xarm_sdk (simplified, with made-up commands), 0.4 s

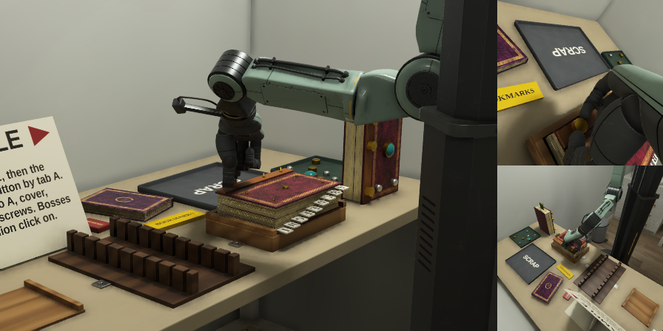R 433 288 91, -1 0 -100, 94 -33 0, 11, tips 23 34 129, 24 77 130, 8 52 82, -13 50 73. Base. Camera -1068 545 535, 95 -18 -26, -18 -98 1
arm.set_servo_cartesian([433.2, 288.3, 91.4, -179.8, 0.2, 70.9])
arm.set_gripper_position(84)
arm.move_thumb(23.0, 34.2, 129.1)
arm.move_index(23.8, 77.1, 129.9)
arm.move_middle(8.0, 52.3, 81.5)
arm.move_ring(-13.4, 49.6, 72.5)
base.move(0.0, 0.0, 0.0)

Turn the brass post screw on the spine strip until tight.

arm.set_servo_cartesian([434.9, 288.7, 91.5, -179.9, -0.2, 100.4])
arm.move_thumb(22.2, 34.7, 129.1)
arm.move_index(22.8, 78.2, 130.1)
arm.move_middle(8.0, 52.5, 89.5)
arm.move_ring(-13.4, 48.6, 78.5)
base.move(0.1, 0.0, 0.0)
